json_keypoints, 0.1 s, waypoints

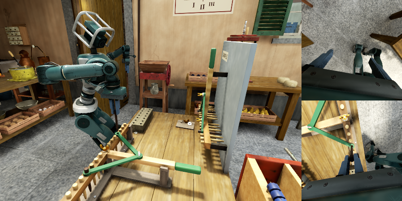R 118 -564 246, 0 0 -100, -86 51 0, 14. L 298 280 278, 0 0 -100, 0 -100 0, 110. Base. Camera 93 -1266 571, 26 89 -37, 96 -28 -1
{"right": {"points": [117.7, -563.9, 365.8, 132.6, -572.5, 245.8, 103.5, -555.0, 245.8]}, "left": {"points": [298.4, 279.6, 398.4, 298.1, 214.6, 278.4, 297.8, 344.6, 278.4]}, "base": [0.0, 0.0, 0.000]}

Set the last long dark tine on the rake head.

{"right": {"points": [117.7, -564.0, 350.9, 126.7, -568.9, 230.9, 109.5, -558.6, 230.8]}, "left": {"points": [298.2, 278.8, 398.9, 298.3, 213.8, 279.0, 298.1, 343.8, 278.9]}, "base": [0.2, -0.1, 0.001]}
